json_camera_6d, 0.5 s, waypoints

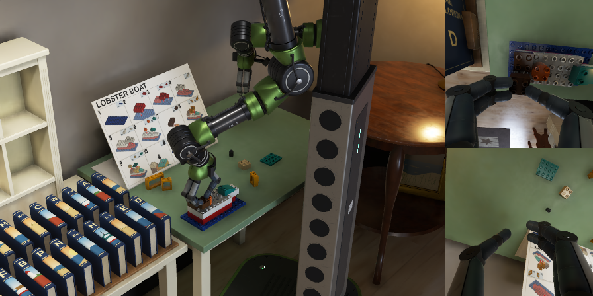R 79 -205 2328, 0 86 52, -26 50 -83, 25, tips 0 -22 145, 12 21 147, -12 21 147. L -59 154 1968, -1 86 50, 69 -35 63, 18, tips 0 18 129, 12 -17 130, -12 -17 130. Base. Camera 1967, 1 -86 -51
{"right": {"position": [0.079, -0.205, 2.328], "rotation": [0.966, 0.137, -0.221, -0.260, 0.498, -0.827], "gripper": 0.025, "thumb": [0.000, -0.022, 0.145], "index": [0.012, 0.021, 0.147], "middle": [-0.012, 0.021, 0.147]}, "left": {"position": [-0.059, 0.154, 1.968], "rotation": [-0.722, -0.357, 0.593, 0.692, -0.355, 0.629], "gripper": 0.018, "thumb": [0.000, 0.018, 0.129], "index": [0.012, -0.017, 0.130], "middle": [-0.012, -0.017, 0.130]}, "base": [0.000, 0.000, 0.000]}

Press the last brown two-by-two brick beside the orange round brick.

{"right": {"position": [0.079, -0.205, 2.328], "rotation": [0.966, 0.136, -0.221, -0.260, 0.498, -0.827], "gripper": 0.026, "thumb": [0.000, -0.022, 0.145], "index": [0.012, 0.021, 0.147], "middle": [-0.012, 0.021, 0.147]}, "left": {"position": [-0.059, 0.164, 1.977], "rotation": [-0.722, -0.357, 0.593, 0.691, -0.354, 0.630], "gripper": 0.003, "thumb": [0.000, 0.012, 0.126], "index": [0.012, -0.013, 0.129], "middle": [-0.012, -0.014, 0.129]}, "base": [0.000, 0.000, 0.000]}
